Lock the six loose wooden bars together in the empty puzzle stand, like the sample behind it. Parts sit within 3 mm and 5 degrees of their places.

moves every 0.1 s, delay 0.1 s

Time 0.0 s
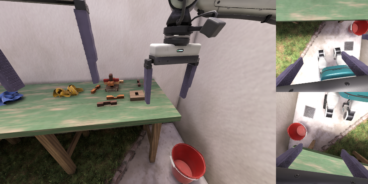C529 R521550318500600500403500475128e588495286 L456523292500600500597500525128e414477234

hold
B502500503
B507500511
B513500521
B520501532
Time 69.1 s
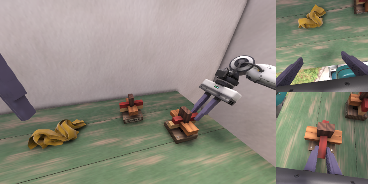C529 R560583329452587488476500597023e625541271 L426536278500600500597500525128e384492220

R495500499
R495500499
R494500498
R495500499
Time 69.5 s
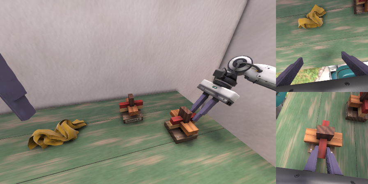C529 R558583328452587488476500597023e625541272 L426536278500600500597500525128e384492220

R497500499
hold
hold
R501500500500500500515
hold
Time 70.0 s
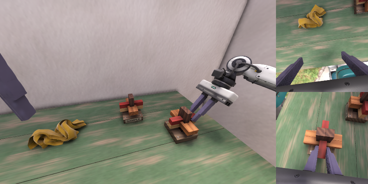C529 R557583328452587488476500597023e625541272 L426536278500600500597500525128e384492220

hold
R500500500
hold
R502496501
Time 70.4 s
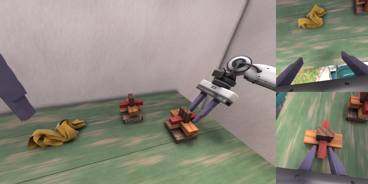C529 R557583328452587488476500597038e624541272 L426536278500600500597500525128e384492220

R505491502
R509480503
R514470503500500500522
R517462504
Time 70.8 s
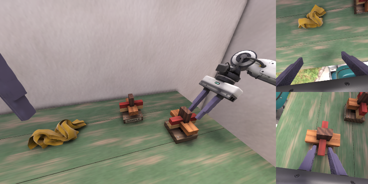C529 R561575329452587488476500597038e624539273 L426536278500600500597500525128e384492220

R516458504e494485508
R512464503
R509474502
R505487501
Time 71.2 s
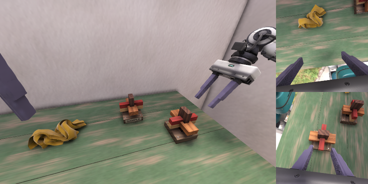C529 R567560331451587488476500597060e622534275 L426536278500600500597500525128e384492220

hold
R500499500
hold
hold
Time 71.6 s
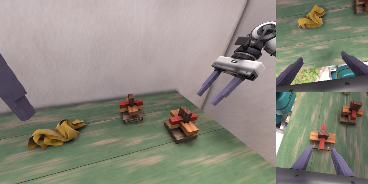C529 R567558331452587488476500597060e622534276 L426536278500600500597500525128e384492220

hold
hold
hold
hold
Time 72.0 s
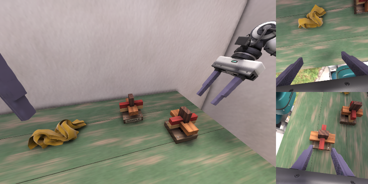C529 R567558331452587488476500597060e622534276 L426536278500600500597500525128e384492220

hold
hold
hold
hold
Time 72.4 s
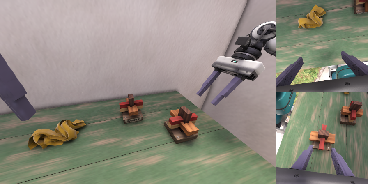C529 R567558331452587488476500597060e622534276 L426536278500600500597500525128e384492220

done
